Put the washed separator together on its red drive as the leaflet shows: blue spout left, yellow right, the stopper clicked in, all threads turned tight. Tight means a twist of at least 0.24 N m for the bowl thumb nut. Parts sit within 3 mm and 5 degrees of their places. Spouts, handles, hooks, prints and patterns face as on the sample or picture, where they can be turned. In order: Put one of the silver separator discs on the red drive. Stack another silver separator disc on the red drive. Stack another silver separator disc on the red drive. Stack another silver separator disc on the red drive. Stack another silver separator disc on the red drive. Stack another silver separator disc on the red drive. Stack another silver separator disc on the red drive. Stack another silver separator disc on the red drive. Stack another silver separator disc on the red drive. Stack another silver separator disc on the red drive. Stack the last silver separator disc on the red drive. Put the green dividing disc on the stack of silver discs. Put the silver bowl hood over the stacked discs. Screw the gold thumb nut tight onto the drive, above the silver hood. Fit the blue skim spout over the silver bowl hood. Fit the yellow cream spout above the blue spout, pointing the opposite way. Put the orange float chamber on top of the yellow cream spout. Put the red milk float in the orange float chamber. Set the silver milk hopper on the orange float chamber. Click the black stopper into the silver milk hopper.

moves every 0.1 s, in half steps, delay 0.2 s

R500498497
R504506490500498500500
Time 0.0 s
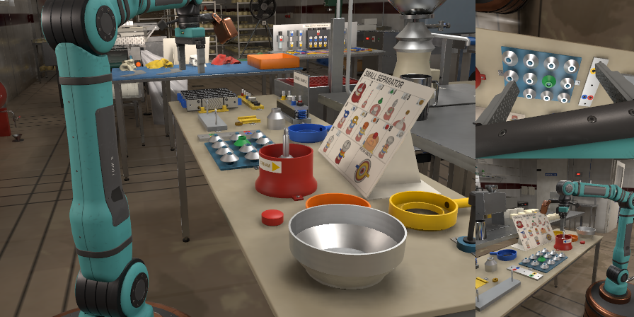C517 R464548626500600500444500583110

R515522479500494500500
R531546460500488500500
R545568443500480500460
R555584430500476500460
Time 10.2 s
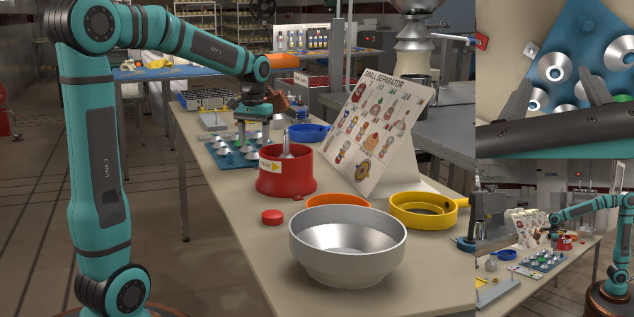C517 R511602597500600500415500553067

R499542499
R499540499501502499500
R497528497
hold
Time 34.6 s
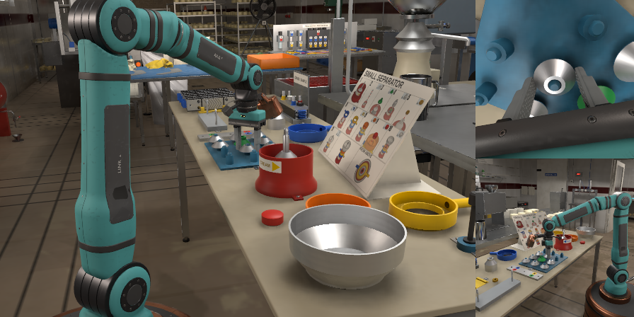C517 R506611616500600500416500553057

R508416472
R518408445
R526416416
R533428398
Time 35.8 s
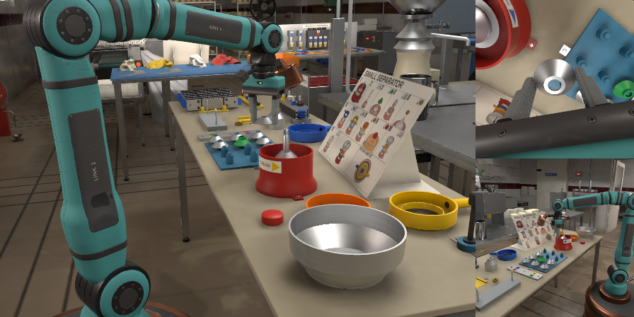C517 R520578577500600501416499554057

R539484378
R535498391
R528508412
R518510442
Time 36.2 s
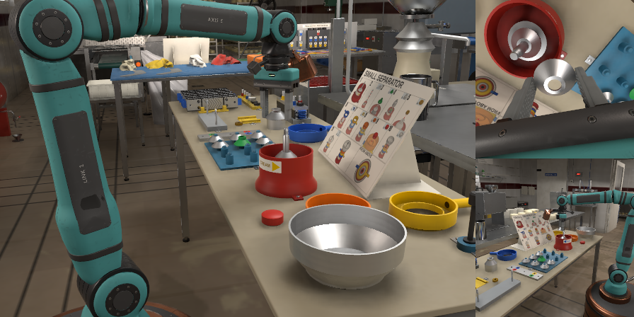C517 R527572556500600501416499554057

R510508470
hold
hold
hold
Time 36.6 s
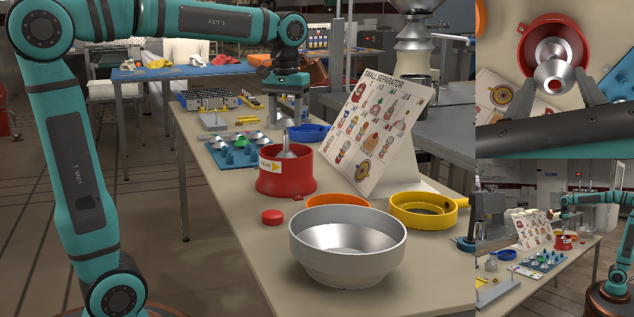C517 R530574546500600500416500554057

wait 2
R497512500
R497528500
R497554500
R500572500
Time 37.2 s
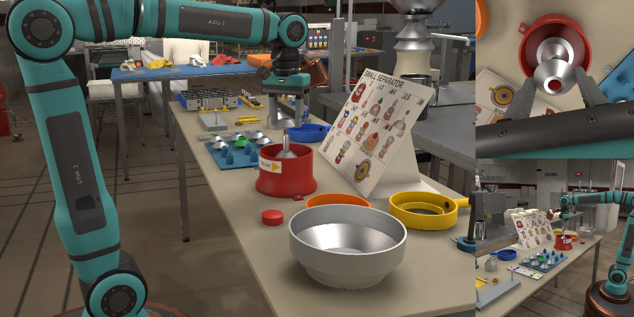C517 R530575547500600500416500554057

R499580499
R499576499
R497558500
R497538500
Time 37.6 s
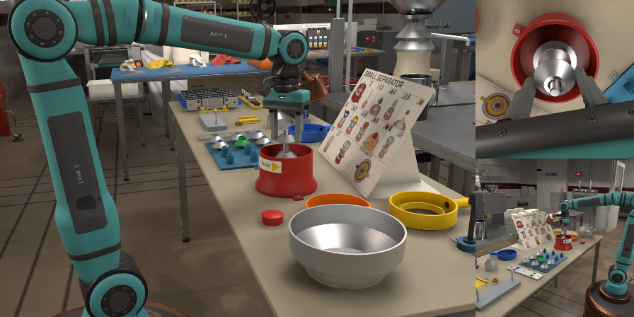C517 R530588547500600500416500554057

R497518500
R499506499500500500510
hold
R499498499
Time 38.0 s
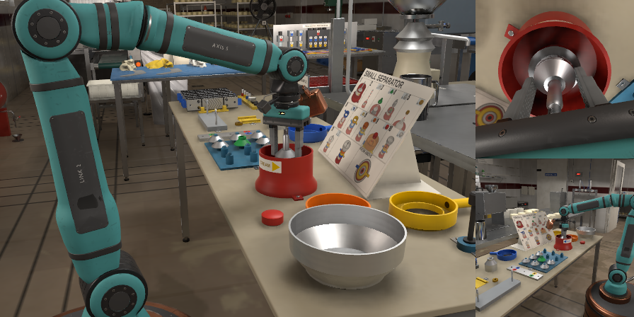C517 R530595547500600500416500553057

hold
hold
hold
R499478499
R497456500
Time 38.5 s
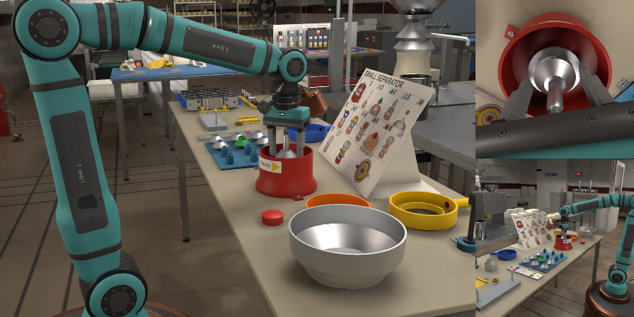C517 R530595547500600500416500554067

R499420501
R497398509
R496404538
R493430572
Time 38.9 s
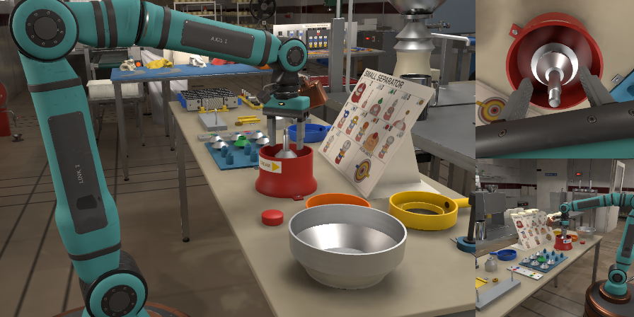C517 R530584547500600500416500554067

R492472602
R491506617
R490524625
R490532627
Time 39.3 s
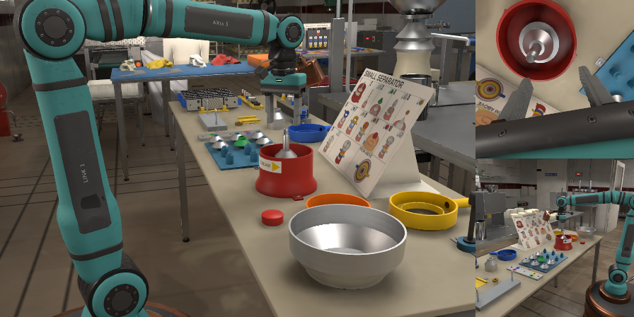C517 R529576562500600500415500553067

R490534627
R490534627
R490534627
R490534627
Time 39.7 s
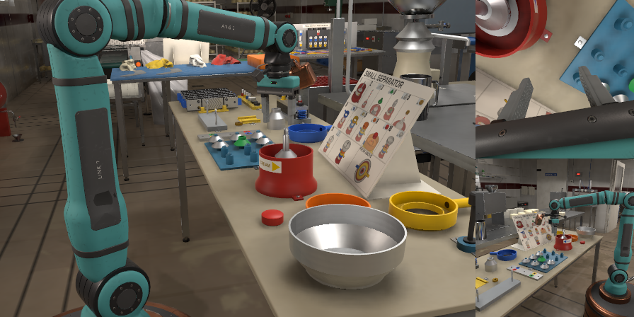C517 R527582585500600499416501554067

R491534626
R491536623
R491550612
R491568595
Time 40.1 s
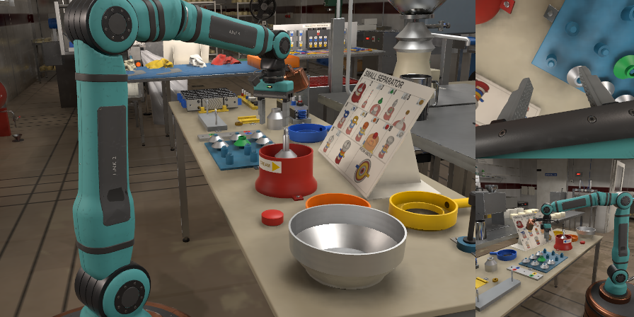C517 R526588607500600499416501554067

R495572562
R497562528
R499536507
hold
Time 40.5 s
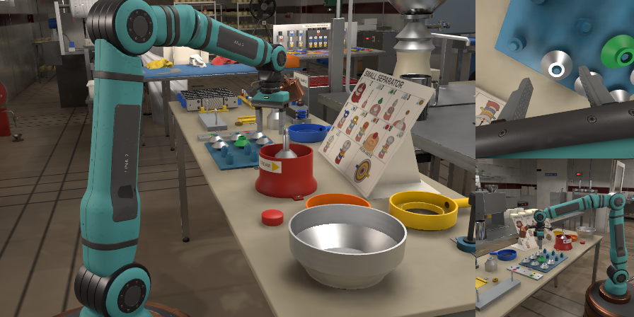C517 R525600620500600499416500554067

hold
hold
hold
R500514497
R500532497
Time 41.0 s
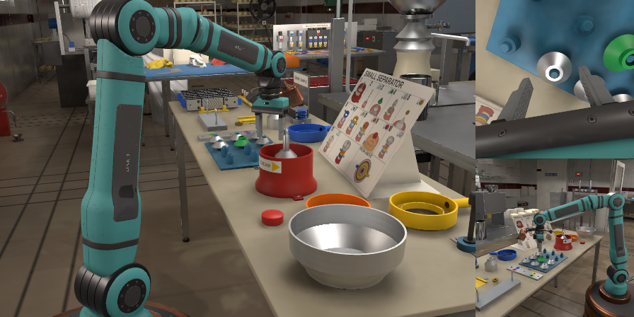C517 R525602620500600500416500554067

R500544497
R500542500
R499528499
R499514499
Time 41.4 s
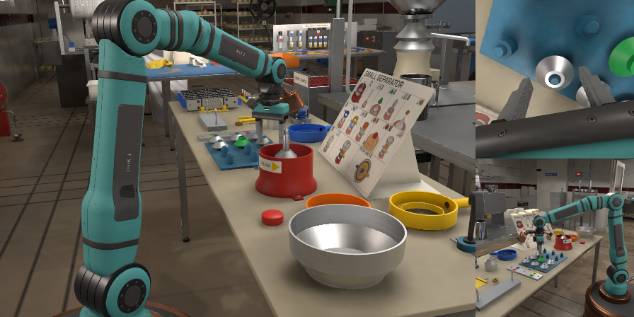C517 R525609620500600500416500554067

hold
hold
R500496497500498500487
hold
hold
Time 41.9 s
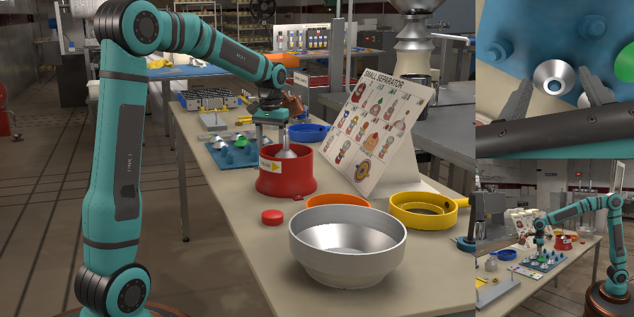C517 R525611620500600500415500553067

hold
R499494499
R499478499501502499495
R499458496
R501428479
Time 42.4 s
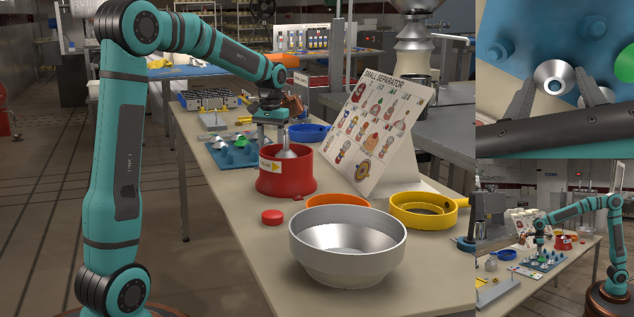C517 R525610620500600500415500553057

R503410458
R505410426
R505422401
R506436385
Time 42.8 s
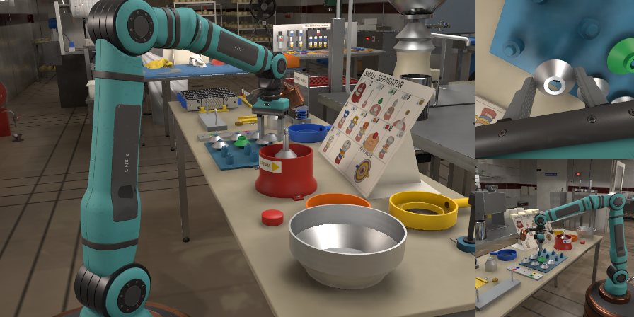C517 R525598616501600500415500553057

R506440380
R508440381
R506440380
R508438381
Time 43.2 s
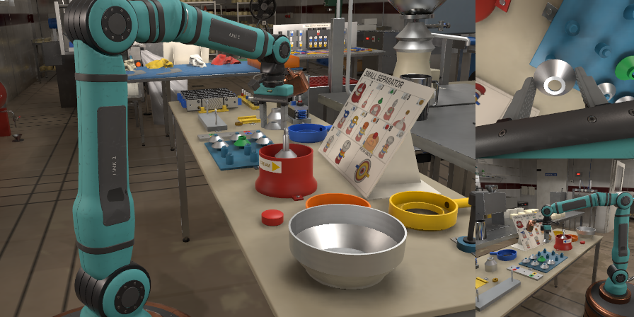C517 R526587597500600501415500553057

R506440380
R508446378
R508456375
R508474373
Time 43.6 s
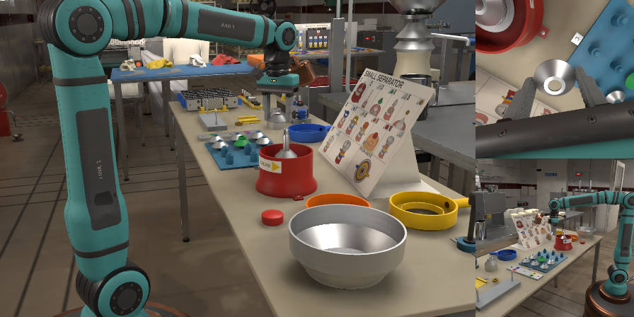C517 R528576576500600501415500553057

R506492374
R505506395
R504510422
R501510456
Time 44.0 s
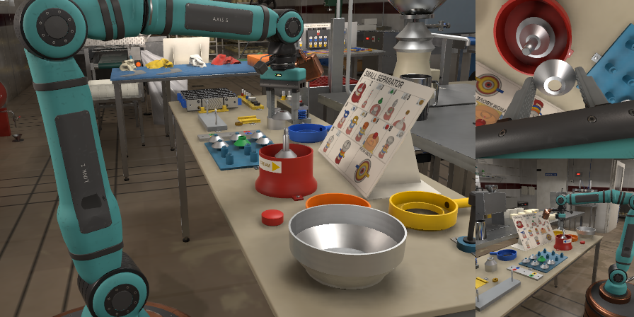C517 R529573554500600501416500553057

hold
hold
hold
hold
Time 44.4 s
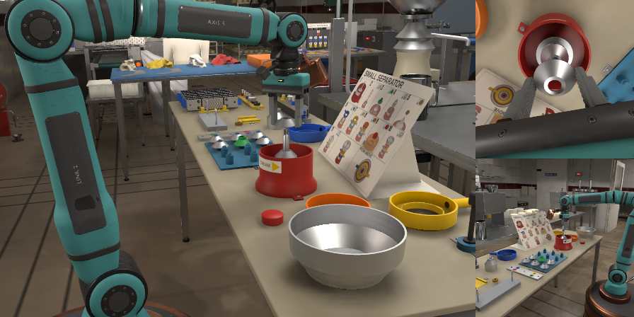C517 R530574546500600500415500553057

R499512499
R499528499
R499552499
R497568500
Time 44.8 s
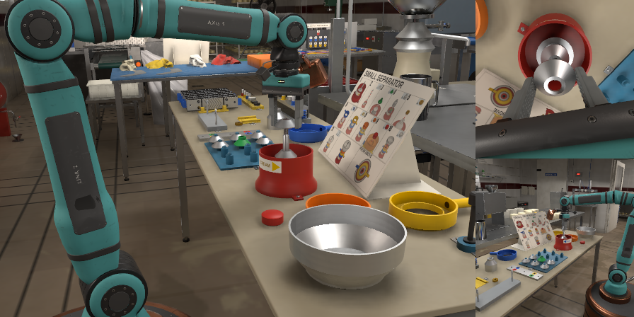C517 R530576546500600500415500553057

R497576500
R497572500
R499556499
R499536499
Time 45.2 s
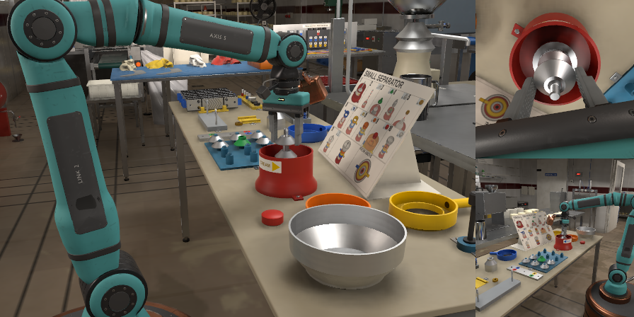C517 R530589547500600500416500553057

R499518499
R499506499500500500510
hold
hold
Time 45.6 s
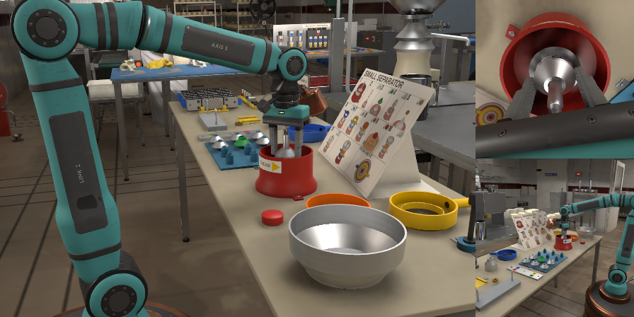C517 R530594546500600500415500553067

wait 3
R497478500
R497454500
R497416503
R494394509
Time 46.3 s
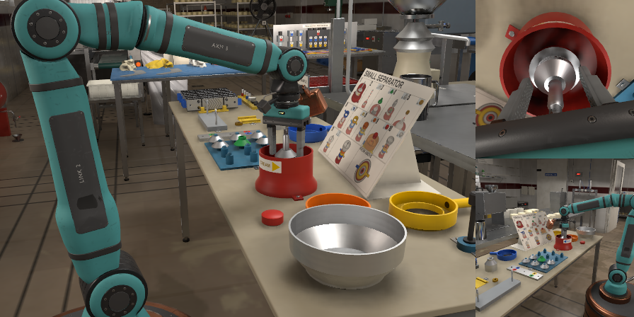C517 R530593546500600500415500553067

R479396535
R462418567
R447450594
R439478608
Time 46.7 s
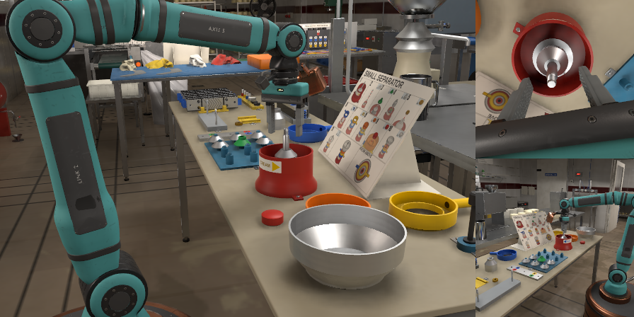C517 R528576550500600500415500553067

R434494615
R433498619
R433500619
R433500619501498501500
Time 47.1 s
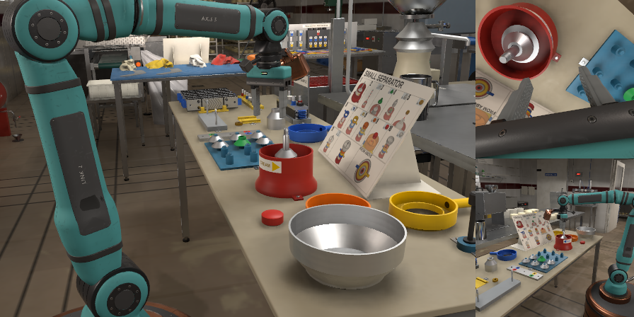C517 R518572569501600500415501553067

R433500616
R434500618
R433500619
R433500619
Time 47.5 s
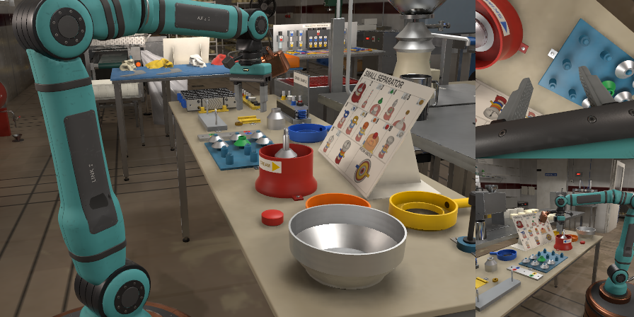C517 R506572590501600499415501553067

R432500618
R433502616
R434508615
R439522611
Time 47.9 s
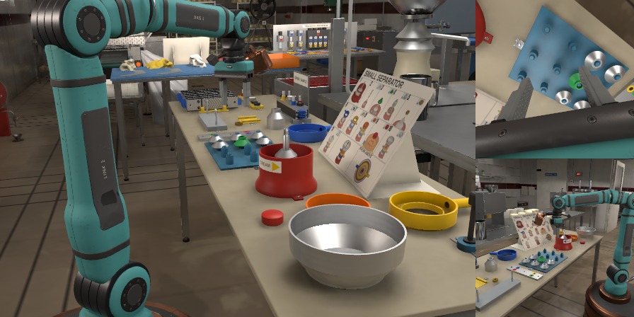C517 R494572610501600500415501553067

R452558585
R468592555
R485618524
R494624509
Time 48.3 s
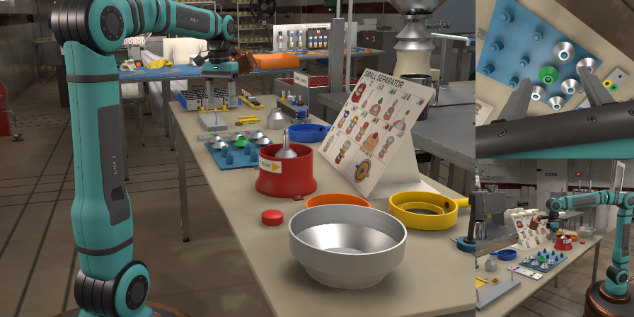C517 R485578628501600499415501553067

R499606499
R500578497
R500542497
hold
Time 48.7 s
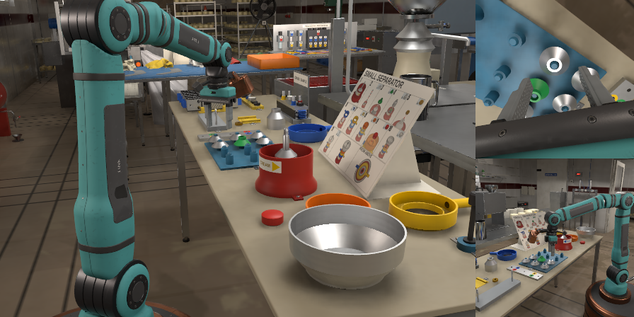C517 R483598631500600500415500553067

R499502499
hold
hold
R500514497
R500530497
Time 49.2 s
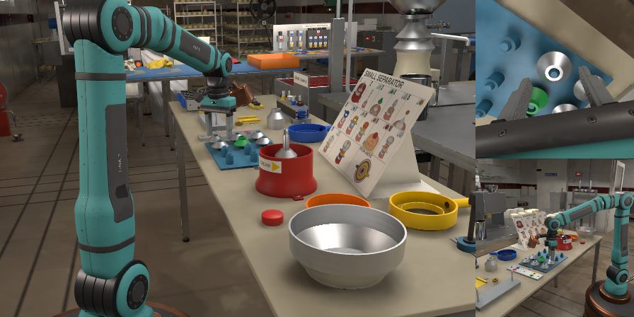C517 R483602631500600500415500553067

R500542497
R500542497
R499528496
hold
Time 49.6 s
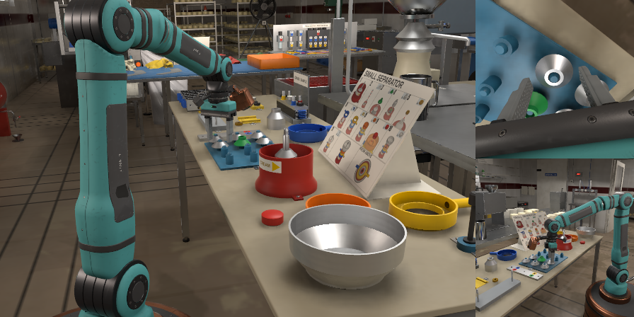C517 R483608631500600500415500553067

R500500497
hold
R500498497500500500487
hold
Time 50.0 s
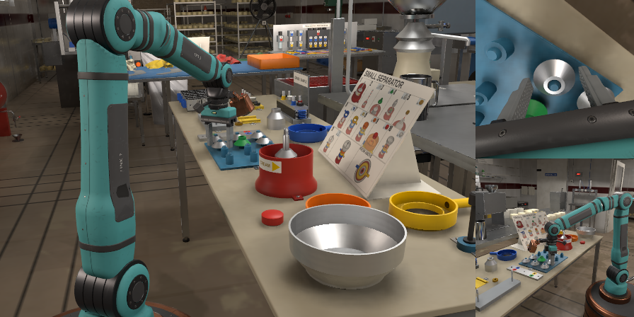C517 R483611630500600500415500553067

hold
hold
R499488499
R499470499500500500495
R504444490
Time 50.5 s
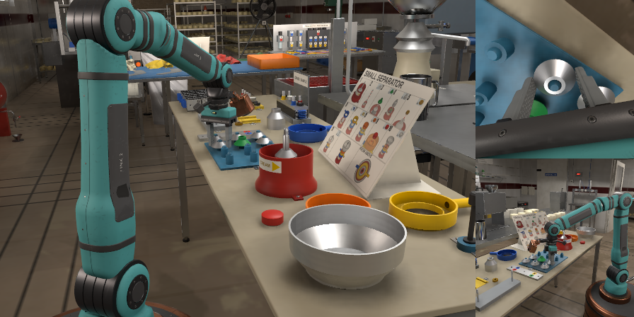C517 R483611630500600500415500553057

R513420473
R528414446
R542426421
R553442403
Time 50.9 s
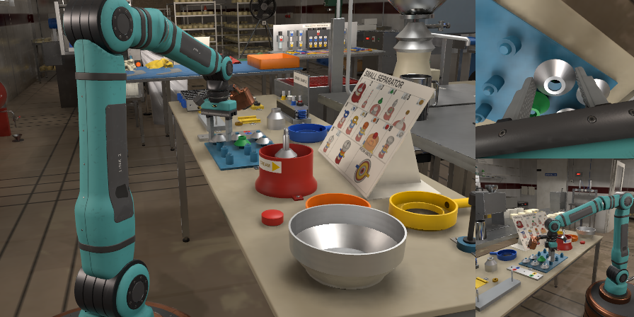C517 R485601628500600500415500553057

R556452395
R557454391
R557454391
R557456391
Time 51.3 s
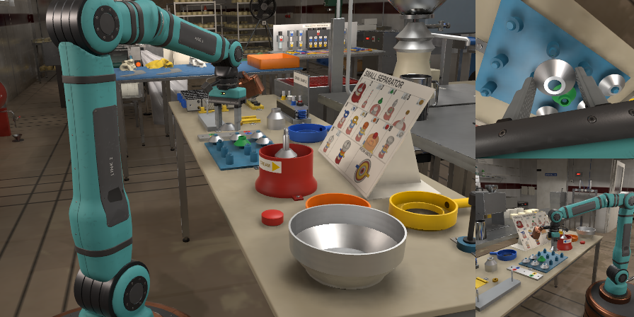C517 R494591612500600500415499553057

R559456392
R559456392
R559454392
R557454391
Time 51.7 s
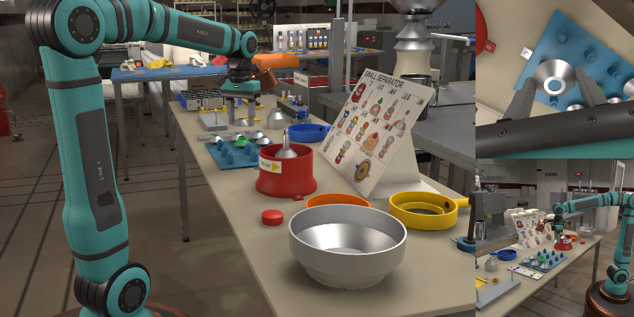C517 R504583593500600500415499553057

R557454391
R557460391
R559466389
R559478389
